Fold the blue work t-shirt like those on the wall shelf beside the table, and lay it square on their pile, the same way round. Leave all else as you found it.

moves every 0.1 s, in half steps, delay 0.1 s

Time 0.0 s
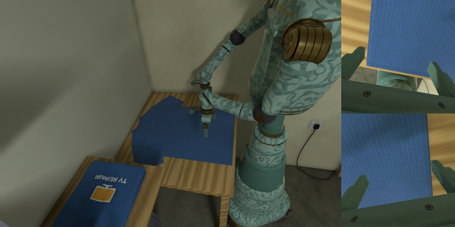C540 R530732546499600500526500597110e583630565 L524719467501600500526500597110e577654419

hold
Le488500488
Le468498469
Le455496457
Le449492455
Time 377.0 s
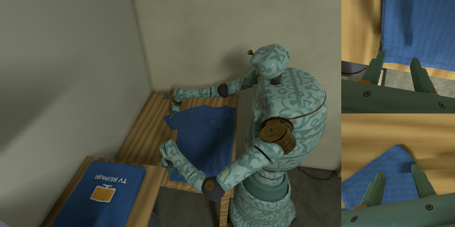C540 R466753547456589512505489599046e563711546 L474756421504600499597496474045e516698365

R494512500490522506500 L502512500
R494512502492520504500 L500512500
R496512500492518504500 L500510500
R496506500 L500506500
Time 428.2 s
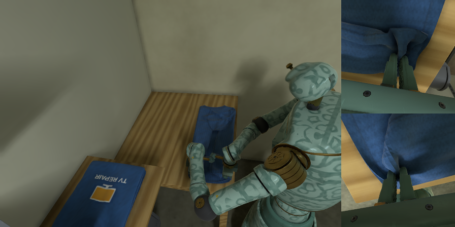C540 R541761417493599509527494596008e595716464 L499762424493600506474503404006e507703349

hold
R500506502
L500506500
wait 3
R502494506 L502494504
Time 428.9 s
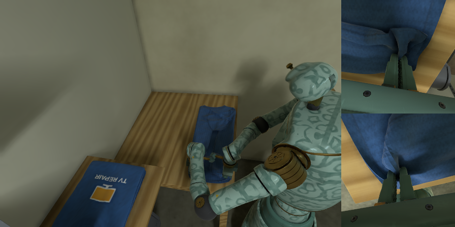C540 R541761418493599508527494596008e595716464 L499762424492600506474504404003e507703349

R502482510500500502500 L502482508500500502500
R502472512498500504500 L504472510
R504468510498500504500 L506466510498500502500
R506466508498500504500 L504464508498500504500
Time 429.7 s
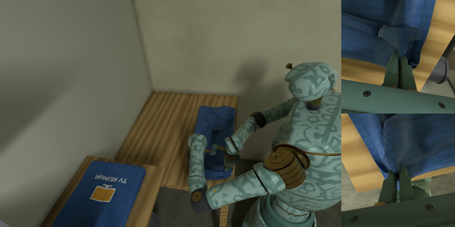C540 R542749422488599506527497596007e595713471 L501750428489599505474502404003e504699353

R504468508498500502500 L504466510500500504500
R504470508498500504500 L504468508
R504474508e498492514 L504472508498500502500
R502484506 L502484504
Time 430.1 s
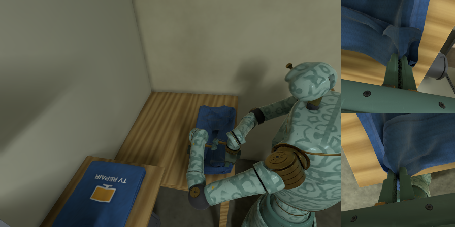C540 R543743424485599505526499597007e594710475 L501743430487599504474501403003e502695355

R500494502500500500500
hold
hold
hold
hold
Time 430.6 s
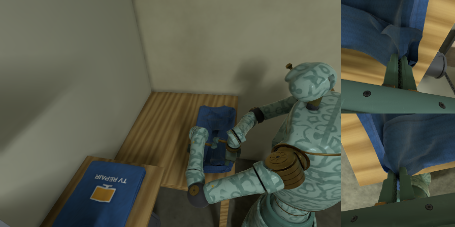C540 R543741424485599505526499597007e593709476 L501742430487599504474500403003e501694357

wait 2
R504484506500500504500 L504482508500500502500
R506468514500500506500 L508466516500500504500
R508458522500500508500 L510456522502500504500
R508458522500500508500 L510456524502502504500
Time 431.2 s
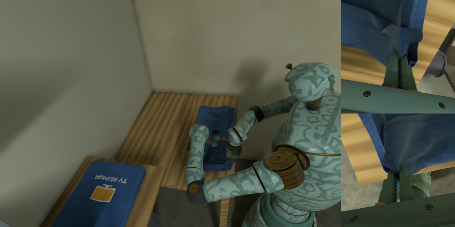C540 R543738426483598505526500596007e593707479 L502739432486599504474500403003e501692359

R508456524500500508500 L510454526500502506500
R510456528498498508500e501460544 L510454528500500506500
R510456530498498508500 L511454532502500504500
R509458532500500508500 L513456534502500504500
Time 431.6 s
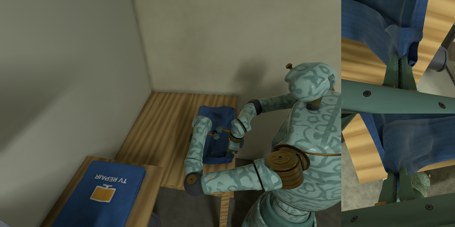C540 R545728432476597504525502597007e593698489 L504728438482598505474500403003e499685367

R509458532500500508500 L513456536500500506500
R511460534500500508500 L513458538500500506500
R511462536502500508500 L513462538502500506500
R509464538502500508500e517484532 L513462538502500506500
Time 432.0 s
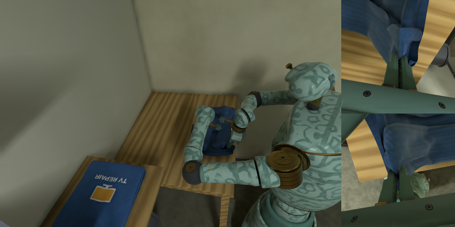C540 R547721438471596503525504597007e595694496 L506721445479598505474499404003e499679374

R509468536502500508500 L511466538502500506500
R509470536500500508500 L511470540502500504500
R509472536500500506500 L513472538502500504500e511486540
R509476532502500506500 L511474534502500504500
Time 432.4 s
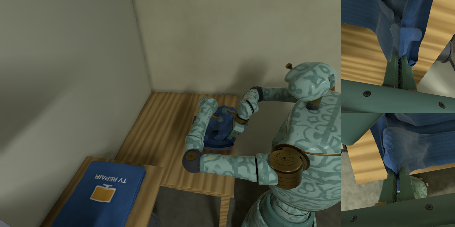C540 R549714446465594504525505597007e600691502 L509714453475597506474500403003e500674383

R508486518 L508484522502500504500
hold
hold
hold
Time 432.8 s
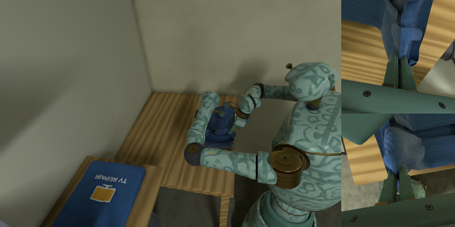C540 R550710450462593505525505597007e602689506 L511710459473596507474500403003e502672388

R500498500
hold
hold
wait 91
B502498499
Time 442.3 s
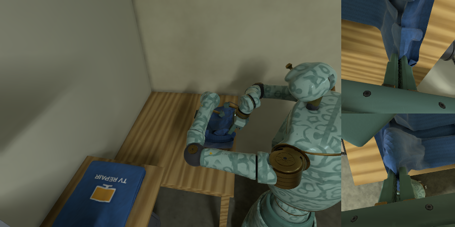C540 R550710450463593505525505597007e602689506 L510710458473596508474500403003e502672388

B505494497
B509490495
B513486492
B517482490
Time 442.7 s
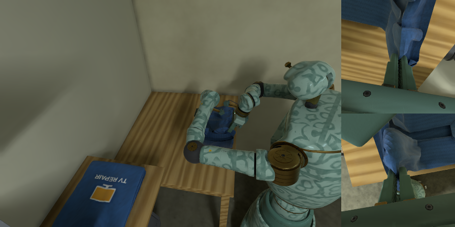C540 R551710455463593505526505597007e603689509 L511710463473596508473500404003e501672392

B520479489
B521477488
B523476487
B524474486
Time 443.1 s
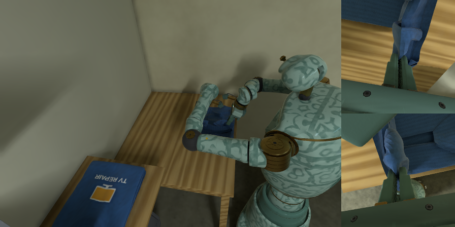C540 R552710470463593507529505596007e606689521 L513710480473596509470500405003e501672407

B525473486
B524474486
B524475486
B522477487
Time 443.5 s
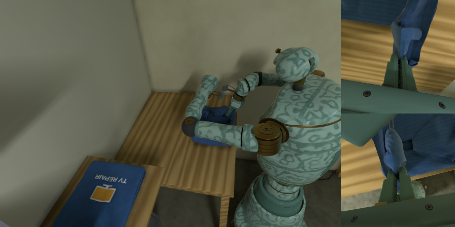C540 R555710488463593508533505594007e611689537 L516710500474596510466500406003e501672427

B520479489
B517482491
B514485492
B510489494
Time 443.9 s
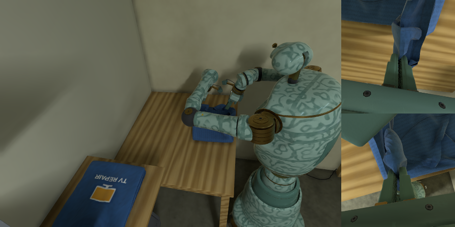C540 R557710502463593509536505593007e615689550 L519710515474596510463500407003e502672444

B506493496
hold
hold
hold
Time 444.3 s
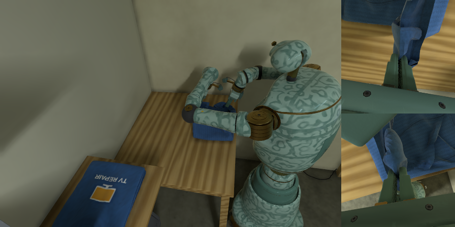C540 R558710506464593510537505593007e617689554 L520710519474596511462500408003e502672450

hold
hold
hold
hold
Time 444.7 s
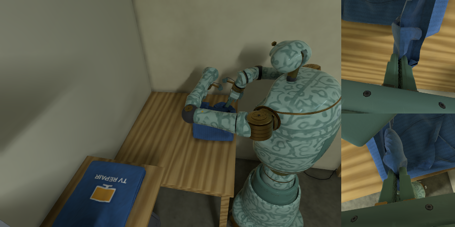C540 R558710506464593510537505593007e617689554 L520710519474596511462500408003e502672450

hold
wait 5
R504506512498498500500 L504506512502498500500
R508514524498496500500 L508514524504498500500
R511522532498494500500 L511520534506498500500
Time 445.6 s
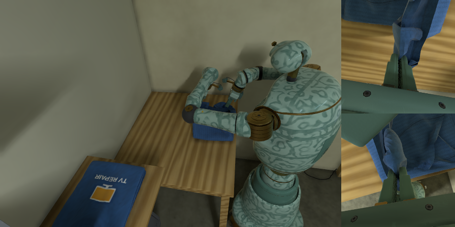C540 R559711507464593508536505593007e618690555 L520711520474596511463501407003e502673451

R511522532498494500500 L511522534506498500500
R511524532498494500500 L509524532506496500500
R511524532498492500500e542546495 L509526534508496500500
R509526532496492500500 L509528534508496500500
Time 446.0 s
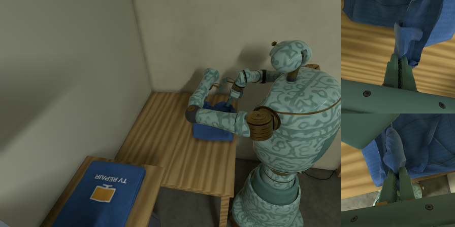C540 R561716514463593505531507595007e627698556 L522716528474595514465505406003e506677455

R509528532496494500500 L509530534508496498500
R509530532498494500500 L509530534508496500500
R512532530498492500500 L509530532508496500500
R512534528496492500500 L510532530508498500500
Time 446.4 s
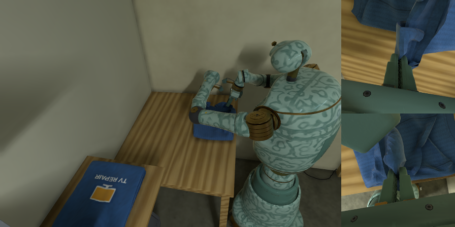C540 R563722521463593500526510596007e635707554 L524723535474595518468510406003e511683459

R510534530498494498500e534536483 L510534530508498500500
R508534528498496498500 L510536530
R508534526496498498500 L508536528504500500500
R510536526496500496500 L508538526
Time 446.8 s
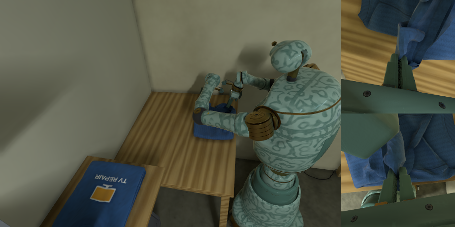C540 R565731528465593496522513597007e644715550 L526732542474594522470513406003e517689463

R510538524498500496500 L508538526
R508538522498498498500 L510538524502500498500
R508538520498498498500 L508540522504500498500
R506536520496500496500e514520484 L506538522
